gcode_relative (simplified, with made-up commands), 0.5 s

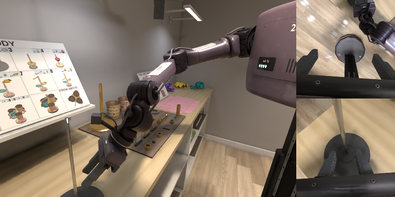R 668 48 113, 65 14 -75, 22 -98 0, 38. L 499 118 521, 0 0 -100, 0 -100 0, 110. Base. Camera 557 398 443, -12 -95 -29, -99 12 4

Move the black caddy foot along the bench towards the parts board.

T1 G91 G1 X32.8 Y7.8 Z-7.7 A0.0 B-0.4 C0.0 S37.8
T2 G91 G1 X0.3 Y0.4 Z-0.1
